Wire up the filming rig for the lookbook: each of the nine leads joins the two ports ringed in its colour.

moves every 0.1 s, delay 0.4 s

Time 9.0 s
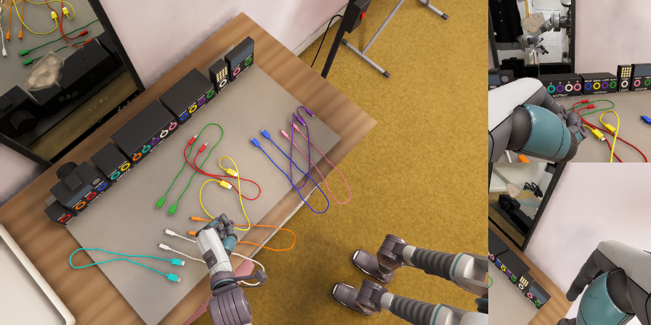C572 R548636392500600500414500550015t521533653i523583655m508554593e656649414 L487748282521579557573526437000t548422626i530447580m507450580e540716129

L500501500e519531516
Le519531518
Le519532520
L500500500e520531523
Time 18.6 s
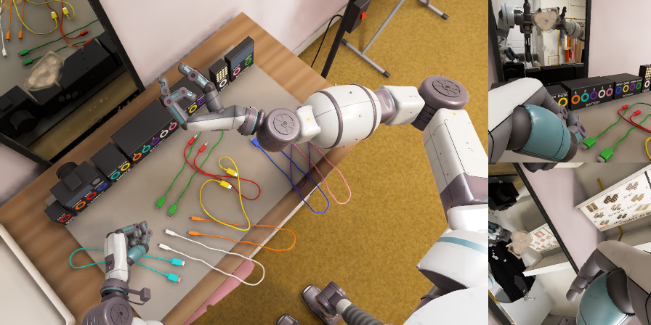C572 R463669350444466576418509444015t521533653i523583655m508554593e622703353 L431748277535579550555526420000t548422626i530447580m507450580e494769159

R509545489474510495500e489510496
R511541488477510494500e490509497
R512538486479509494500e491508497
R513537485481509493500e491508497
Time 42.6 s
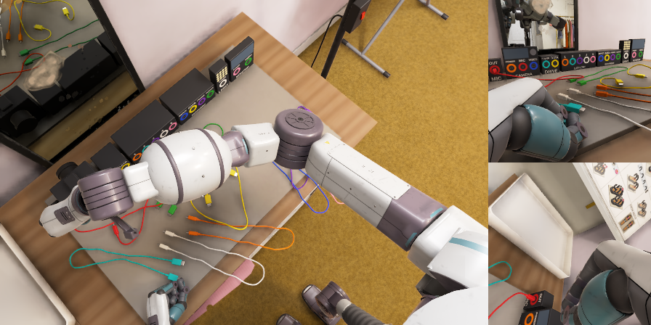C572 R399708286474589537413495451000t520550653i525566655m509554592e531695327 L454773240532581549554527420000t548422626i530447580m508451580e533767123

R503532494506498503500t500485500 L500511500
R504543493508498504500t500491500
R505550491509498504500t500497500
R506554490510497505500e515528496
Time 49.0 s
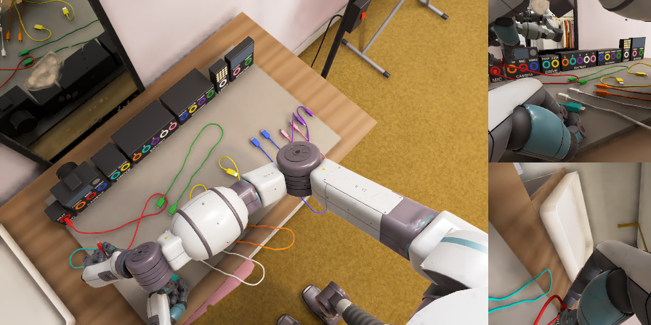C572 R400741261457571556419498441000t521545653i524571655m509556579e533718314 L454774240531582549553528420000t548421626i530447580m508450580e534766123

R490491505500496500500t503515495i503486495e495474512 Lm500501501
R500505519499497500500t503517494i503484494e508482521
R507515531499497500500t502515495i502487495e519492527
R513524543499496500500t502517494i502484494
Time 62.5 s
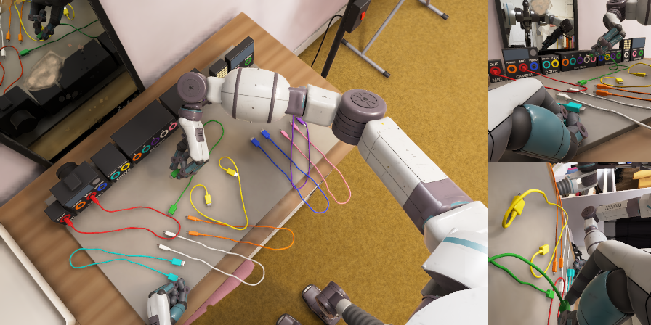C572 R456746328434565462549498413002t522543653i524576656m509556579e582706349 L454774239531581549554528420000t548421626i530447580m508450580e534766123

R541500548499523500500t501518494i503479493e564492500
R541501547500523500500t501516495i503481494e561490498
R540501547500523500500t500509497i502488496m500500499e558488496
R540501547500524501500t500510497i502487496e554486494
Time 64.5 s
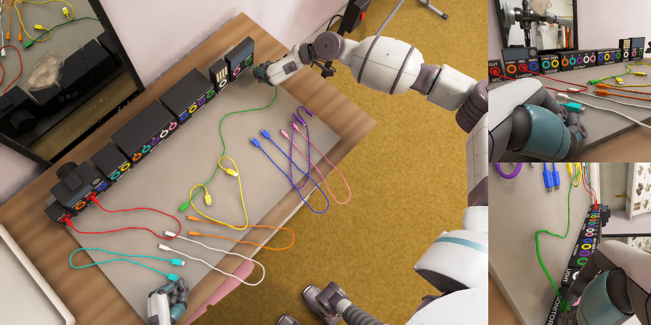C572 R514756415444564553430497429002t522543653i524575655m509556579e652696347 L454774240531582549553528420000t548421626i530447580m508451580e533766123

R497501502499501500500t501515496i502484495m500500501
R494501505499503500500t502516495i503482494
R492501507499505500500t502517495
R491502508498506500500i503482494
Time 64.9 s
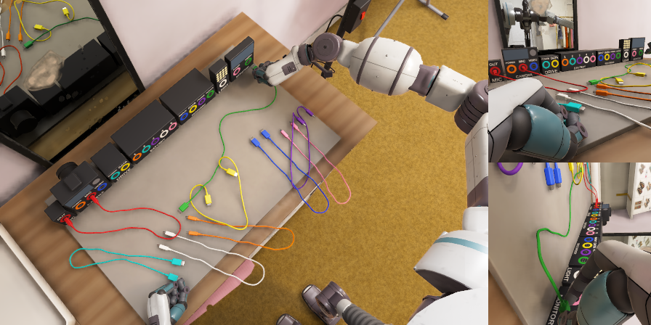C572 R514756414444564553429497429003t522543653i524576655m509556578e652696347 L454774239531582549553528420000t548421626i530447580m508450580e533766123

R492501507
R494501505499502500500
R495501505
R494501505
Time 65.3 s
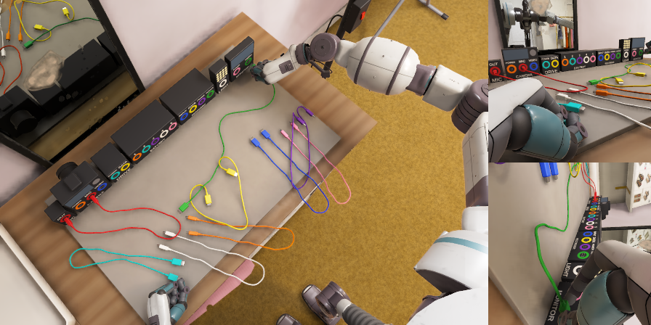C572 R511756417448565555425496434002t522543653i524576655m509556579e650696348 L454774239531582549553528420000t548421626i530447580m508450580e534766123

R494502505
R494502506t502518494i503480493
R493503508t502522492i504477491
R492503509t502525490i504473489e490501503
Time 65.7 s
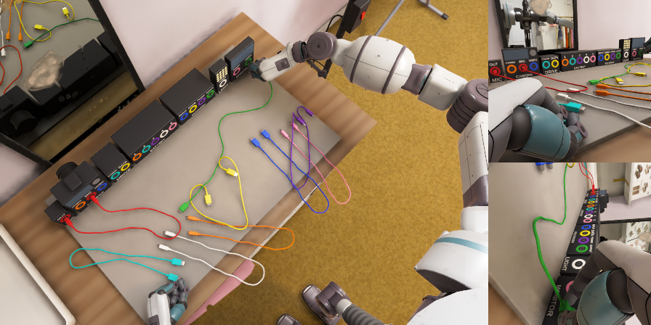C572 R509756419448565555424495435002t522543653i524575655m509556579e647697349 L454774239531582549553528420000t548421626i530447580m508450580e533766123

R493503508t503529489i505470488
R495503507t503533486i506468486 Lm500502501
Rt503535484i507464483
Rt503535485
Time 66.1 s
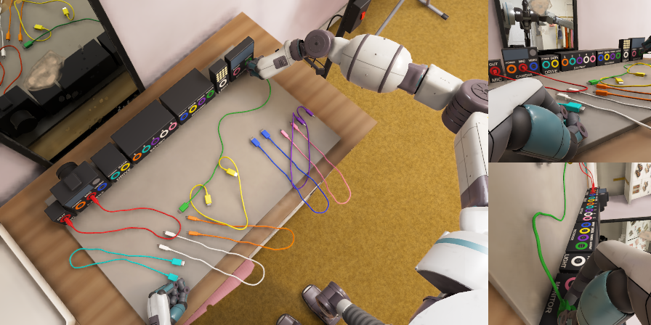C572 R508756421448566555424495435002t522543653i524574655m509556579e645698349 L454774239531581549553528420000t548421626i530447580m508450580e533766123

Rt503533486i506466484
R496503505t501516494i502483494
R498502502t500500499i501500500
R498502501t500499500i501501500
hold
R500498499t501500500i500501500
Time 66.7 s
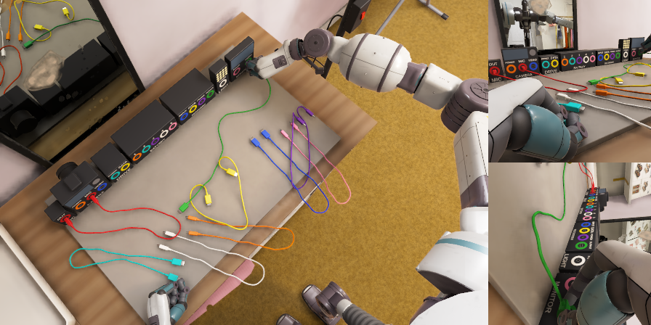C572 R508756421448566555424495435001t523543653i524574655m509556579e644698349 L454774239531582549553528420000t548421626i530447580m508450580e533766123

R504492495t501500500
R509486491t500496500i499505500m500500501
R512481487t499494500i498505500m500499506
R511479480500497500500i499504500m500498509
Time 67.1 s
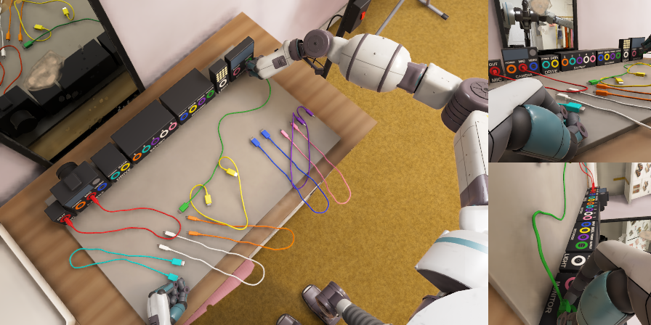C572 R507757421448565555424495435005t522540653i525576655m509556579e645697349 L454774240531582549553528420000t548421626i530447580m508451580e533766123

R507480472500493500500t499497500m500498509e519484498
R495487461500487499500m500498505
R481494452500480499500m500499504 Lm499500501
R471500446500475499500m500500503
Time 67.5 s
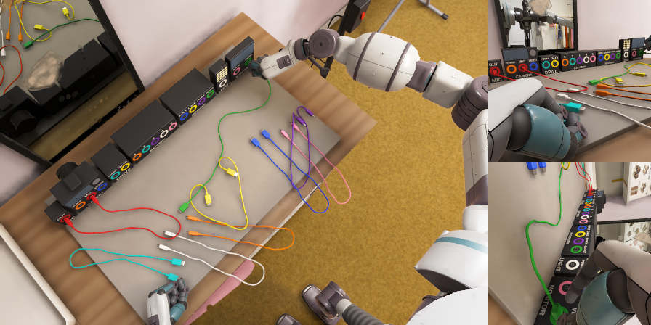C572 R512749416448565556424495435011t522537653i523581655m509555582e653692348 L454774240531582549553528420000t548421626i530447580m508451580e533766123

R468502445500474500500e476515505
R468501445500474500500m500501502e472513506
R468500445500474500500e467515506 Lm500501502
R467501444500474500500e462516505
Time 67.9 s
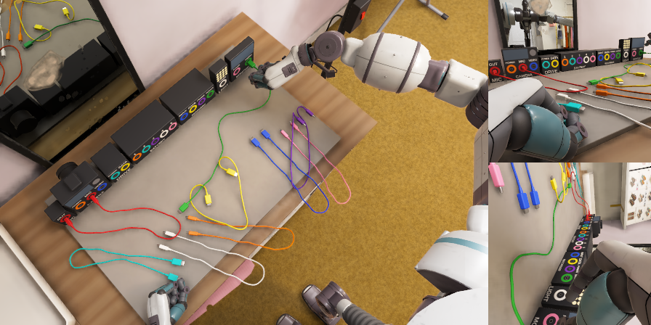C572 R508744398438565543440496420012t522535653i524582655m509553590e653692348 L454774240531582549553528420000t548421626i530447580m507450580e533766123

R467503444500474499500e458516505
R467501445499474499500e454514505
R467501445499474500500e450514504
R466501445500474500500e447513502
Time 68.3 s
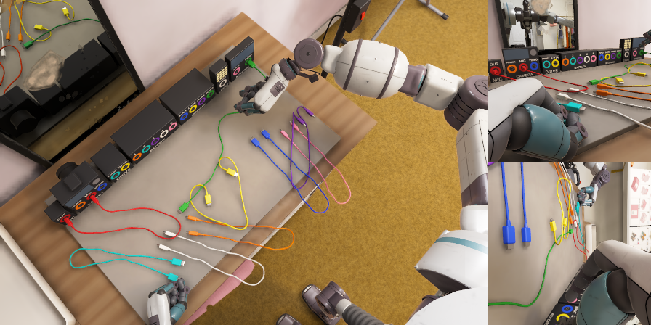C572 R495744373426564518474497403013t522535653i524582655m509554592e640698351 L454774239531582549554528420000t548421626i530447580m507450580e534766123

R466503445500475499500e443512500
R466506445499475499500e440511497
R466509446499475500500e438510494
R467514447500476500500e437510490
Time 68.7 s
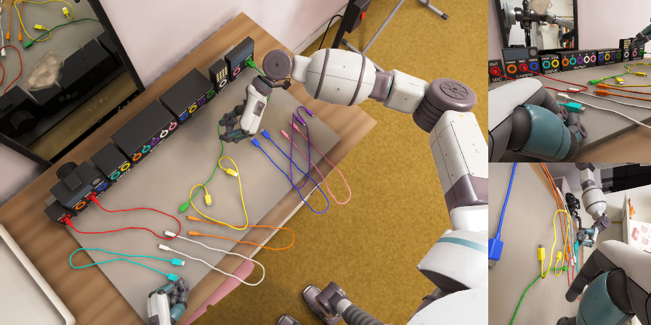C572 R482744348424564489512497401013t522535653i524582655m509554592e620704352 L454774239531582549553528420000t548421626i530447580m507450580e534766123

R468517449500477499500e438509486
R472518454500479499500e442508484
R476517461500483500500e451506484
R482513471501487500500
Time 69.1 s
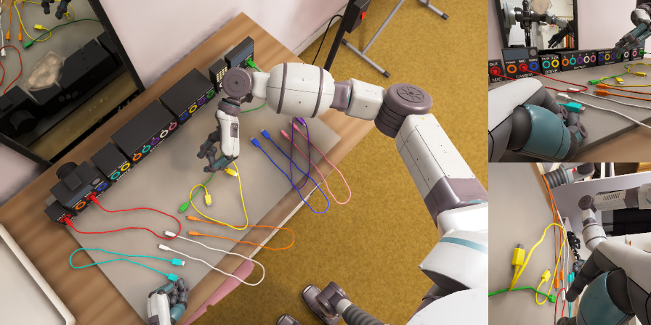C572 R468747323433564461547497412013t522535653i524582655m509554592e594709350 L454774239531582549553528420000t548421626i530447580m507450580e533766123

R487508481501492500500
R493506490500496499500
R497503497
R498501500500500500500
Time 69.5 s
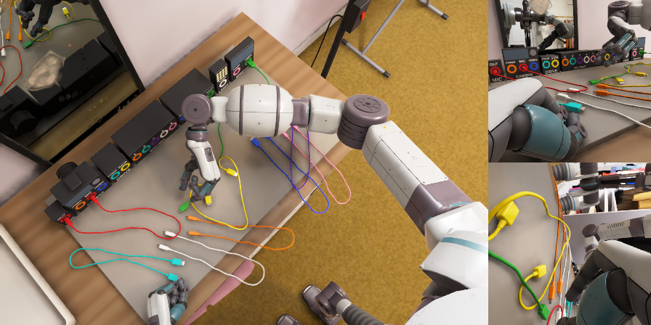C572 R458754304447564444571496429013t522535653i524582655m509554592e573712343 L454774239531582549553528420000t548421626i530447580m507450580e534766123

hold
hold
R499502503501500501500
R499504507502499502500
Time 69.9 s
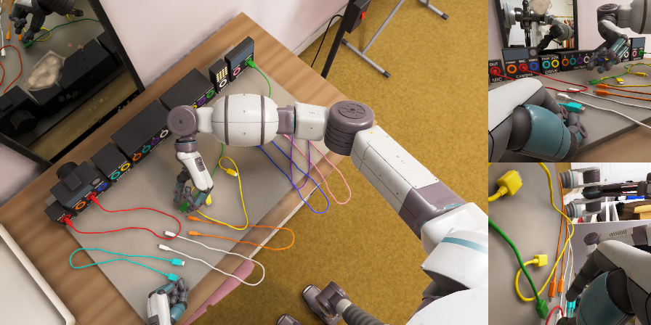C572 R456756300451564441575496434013t522535653i524582655m509554592e569712342 L454774239531582549553528420000t548421626i530447580m507450580e534766123

R499507512503499504500
R499509516505500505500
R499510514505500504500 Lm500502502
R498510508503500503500
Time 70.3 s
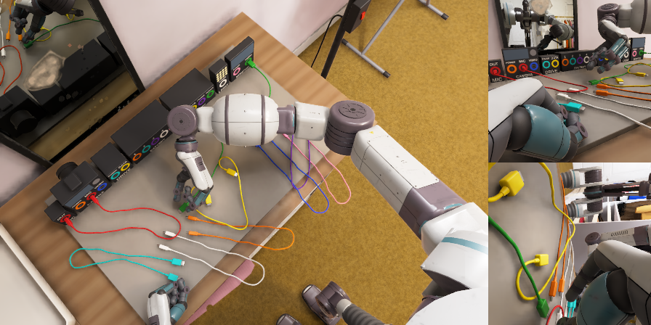C572 R456756301450564442575499434013t522535653i524582655m509554592e569712342 L454774239531582549553528420000t548421626i530447580m507450580e533766123

R498510503
R499510501 Lm500501502
R498507501
hold
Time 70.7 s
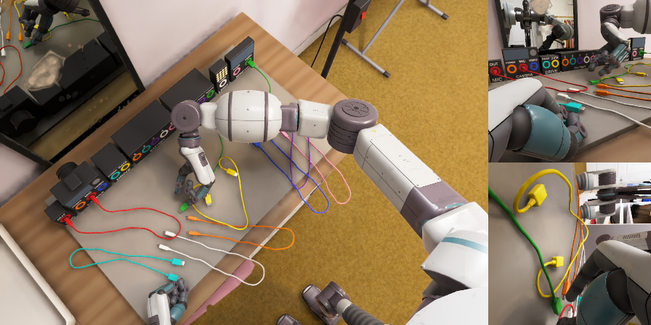C572 R456760307446564445575507434013t522535653i524582655m509554592e571712343 L454774240531582549553528420000t548421626i530447580m508451580e533766123

R496501500
R493501501e493495500
R490501503
R488500504i499500500 Lm500500502
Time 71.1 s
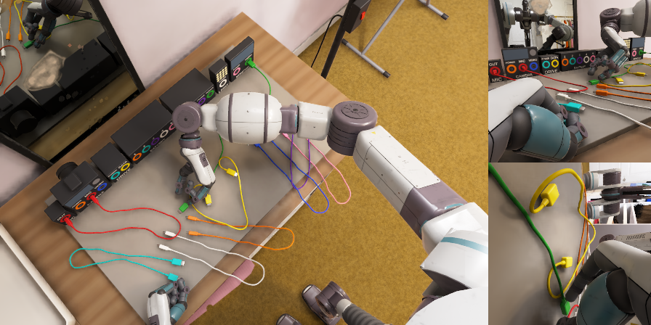C572 R455763307446564445575508434013t522535653i524582655m509554592e571713342 L454774240531582549553528420000t548421626i530447580m508451580e533766123

R488501503
R487501503
R490498501
R494492500
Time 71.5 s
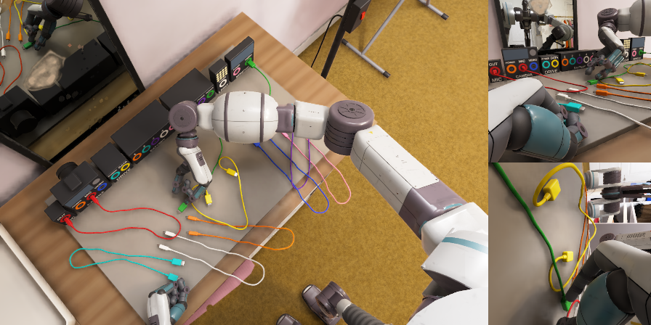C572 R452762308446564445575507434013t522535653i523582655m509554592e567711341 L454774240531582549553528420000t548421626i530447580m508451580e533766123

R498488495498500498500
R499488487496500495500
R498490484495500494500
R498492487496500495500
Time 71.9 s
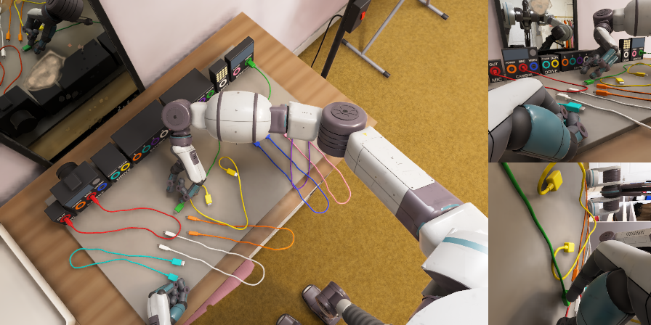C572 R448761308446564445575507434013t522535653i523582655m509554592e564711340 L454774239531582549553528420000t548421626i530447580m508450580e534766123

R499496493
hold
hold
R499502500
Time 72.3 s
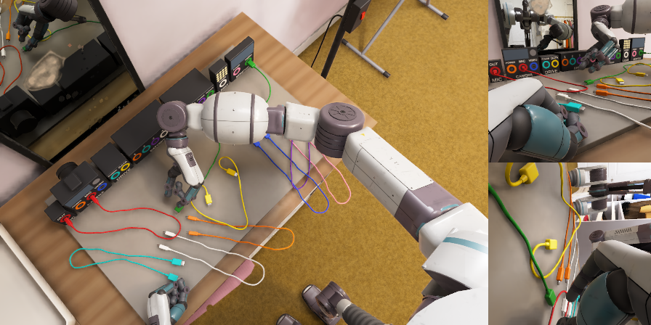C572 R449756303450564442575498434013t522535653i523582655m509554592e561710339 L454774239531581549553528420000t548421626i530447580m508450580e533766123

R502505499499498499500
R505509499499496499500e498500500
R505513498499495500500e498501499 Lm500501502
R505514499500495500500
R503515499
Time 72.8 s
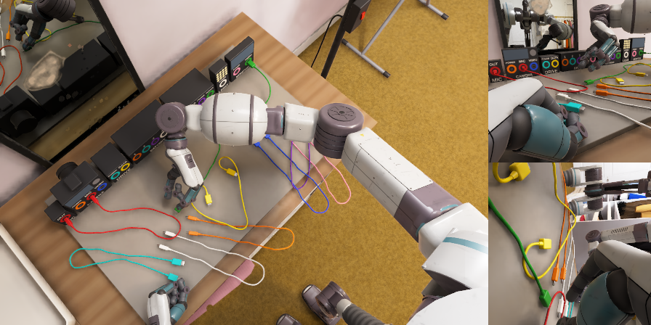C572 R449756302451564441575497434013t522535653i523582655m509554592e561711339 L454774239531582549553528420000t548421626i530447580m508450580e533766123

R500514499
R499513499
R499511500
R499507500
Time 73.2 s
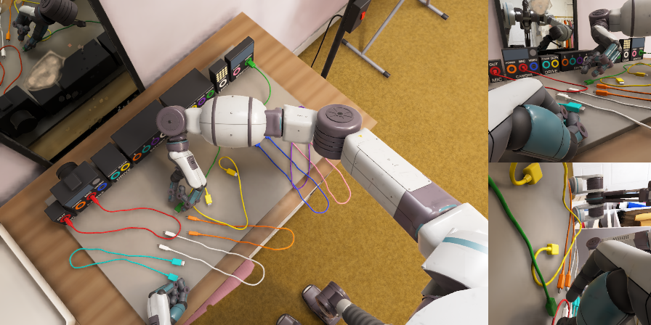C572 R452761301455564437580497440013t522535653i523582655m509554592e560712338 L454774239531582549553528420000t548421626i530447580m508450580e533766123

hold
hold
R498503500t501503501i501495500
Rt501504500i501494500
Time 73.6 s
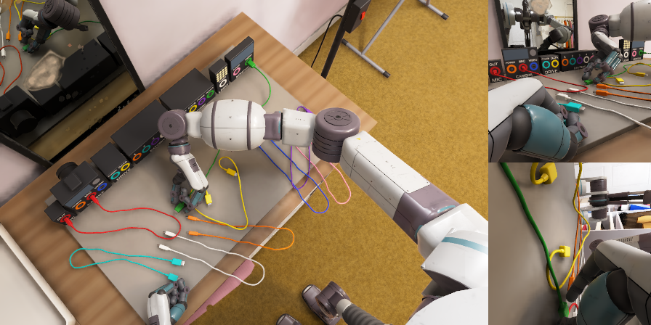C572 R452765301455564437580497440013t521535653i523582655m509554592e560714337 L454774239531582549553528420000t548421626i530447580m508450580e533766123

R499504500t501504500i501493500
Rt501506499i501491499
R498504500i501491499
Rt500504500i501490499
R497504501500500500500t500503500i501489499
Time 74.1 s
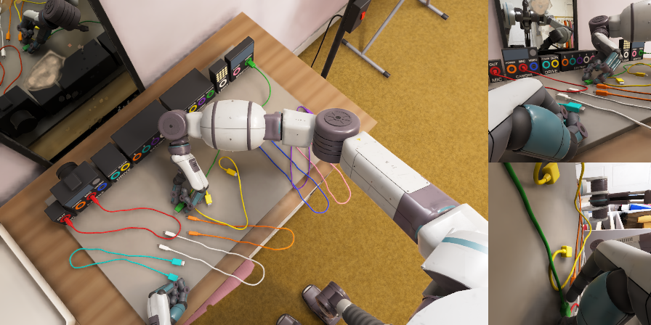C572 R452765301455564437580497440011t521536653i523581656m509554592e560714337 L454774239531581549553528420000t548421626i530447580m508450580e533766123

Rt500503500i502488498
Rt500501500i502488498
R497503500t501507498i503483495m500500499
R498498500t501516495i504475492m500500496 Lm500502502
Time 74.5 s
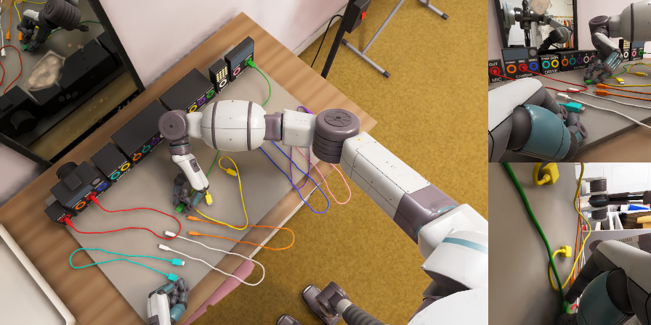C572 R453765301456564437580496440004t521541653i523578657m509554592e560714337 L454774239531582549553528420000t548421626i530447580m508450580e533766123

R498491501t503523491i506470488
R500485503501502500500t503522492i504476491m500500496
R503483505500505500500t503515495i500484494m500500496e513493510 Lm500501502
R506483510500510500500t506511497i494486495m500500496e526495514
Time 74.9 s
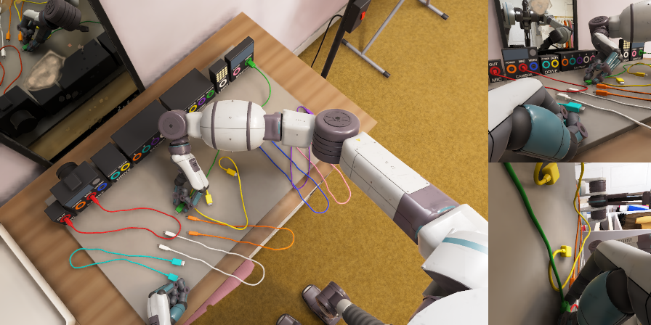C572 R452765301456563436580496440002t521541653i524574657m509554592e560714337 L454774239531582549553528420000t548421626i530447580m508450580e533766123

R510482516500516500500i500486495m500500496e539498517
R514481522499523500500t506516496i502484495m500500496e553501519
R516478526499527500500t504518495i502481494m500500496e561499519
R518479529499529500500t504521493i503479492m500500496e564498516 Lm500500502
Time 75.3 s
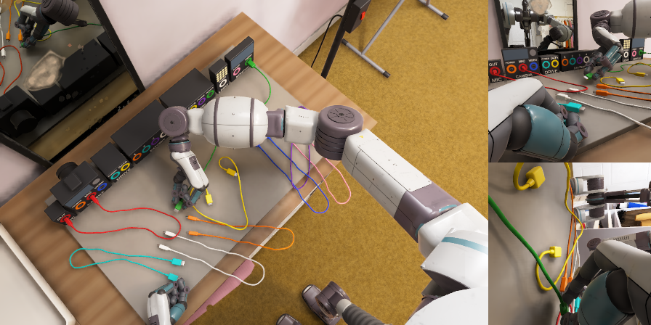C572 R453759302452564440577496436001t519541653i525573656m509554586e566711341 L454774240531582549553528420000t548421626i530447580m508451580e533766123

R518482530499530500500t504522492i504476491m500501497e564496512
R518487532500530501500t504525491i505474490e563495509
R519492533500530501500m500502499e560493506
R519497535499530500500t503523492m500501499e557492503
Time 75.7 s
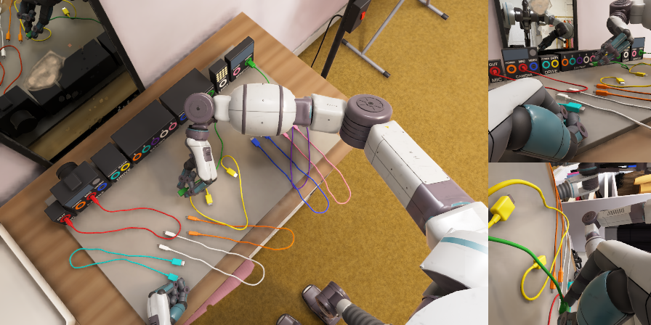C572 R459750313435565460550496413002t522541653i524573656m509554581e590711349 L454774240531582549553528420000t548421626i530447580m508451580e533766123

R519499538499530501500t504523492e553489501
R521501542500530501500e551486501
R522501545500530500500e547482500
R523502548500529500500t506524492e541481500
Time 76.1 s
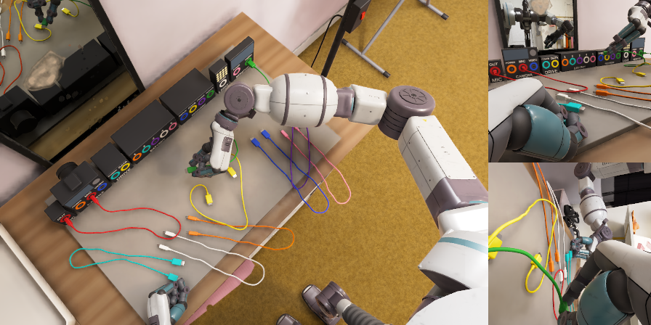C572 R467745328424565492508497400002t522542653i529573656m509556579e615707351 L454774239531581549553528420000t548421626i530447580m508450580e533766123

R523504552500528501500e536480499
R524509553500525500500
R522509553501521500500t507523492i499474489
R512515545501516500500
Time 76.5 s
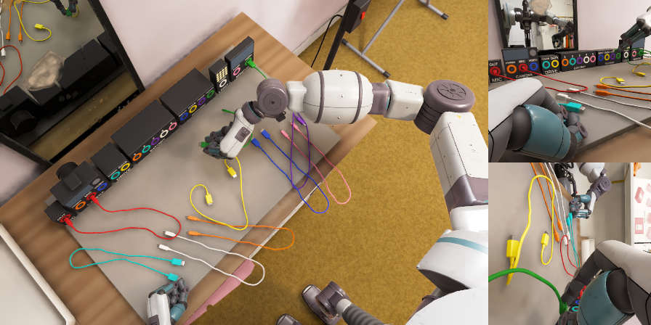C572 R476744347429565525464496407002t521542653i529573656m509556578e635700352 L454774239531582549553528420000t548421626i530447580m508450580e533766123

R500517538500511500500
R489518528i504475491
R484518521
R486517513
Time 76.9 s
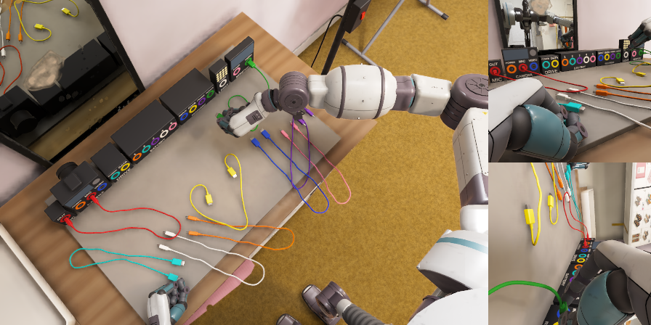C572 R487747370441565548435497424002t522542653i524573656m509556578e644695351 L454774239531581549553528420000t548421626i530447580m508450580e533766123

R491514508501501500500t502522493i504478492
R496508503t501519494i503480493
R498504501t500512496i502487496 Lm500501502
Ri502488496
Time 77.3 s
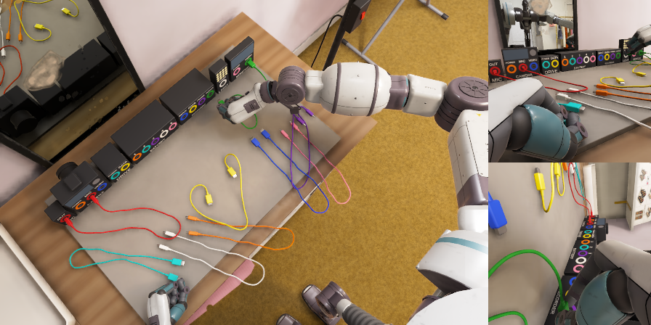C572 R483755381444565551430496429002t526541653i524573656m509556578e637700351 L454774239531582549553528420000t548421626i530447580m508450580e533766123

hold
R499501501501499499500t500512496
R497500503504497498500e496495503
R494499505507495497500
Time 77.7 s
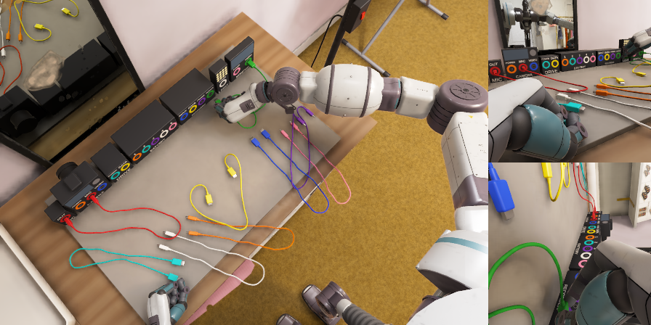C572 R482757383444565552429497429003t526541653i524573656m509556578e636701351 L454774239531581549553528420000t548421626i530447580m508450580e533766123

R492498507509494496500
R492499506509494496500t499512497i502487496
R493499505506496498500
R494500505502499499500
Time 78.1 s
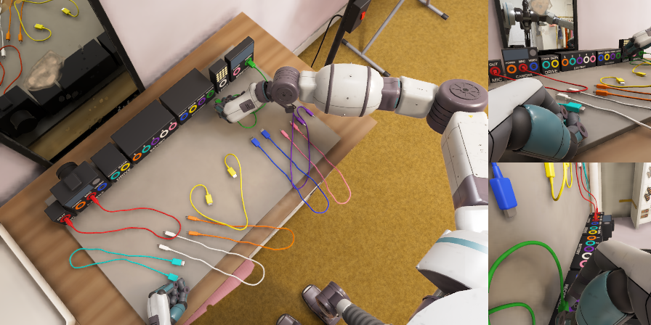C572 R481757383444564553432501427003t525541653i524574656m509556578e635700351 L454774239531581549553528420000t548421626i530447580m508450580e533766123

R495501505
R495502505
R496502503
R497501502t500514496i502486496
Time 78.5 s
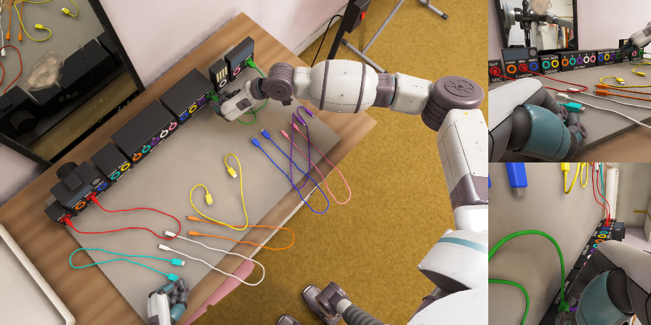C572 R478756386442560556437511423003t524541653i524573656m509556578e631700352 L454774239531582549553528420000t548421626i530447580m508450580e534766123

Rt500516495i503484495
Rt500518494i503481494 Lm500502502
Rt500523492i504476491m500500501
R496502504t502534486i506465484
